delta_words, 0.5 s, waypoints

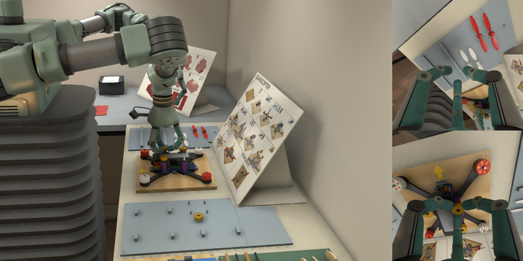R -91 513 1128, 0 100 0, 56 -1 83, 20, tips 0 -17 133, 16 9 134, -15 9 134. L -87 442 1401, 0 100 0, 100 0 7, 25, tips 0 21 147, 18 -10 147, -18 -10 146. Base. Camera 572, 1 37 93, 100 -2 0

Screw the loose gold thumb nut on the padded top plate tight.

R right 1 down 2 cw 29 close 17t500506495i491495492m510495492 L right 0 tipaway 0 open 1t500500500i500500499m500500500 B500500500
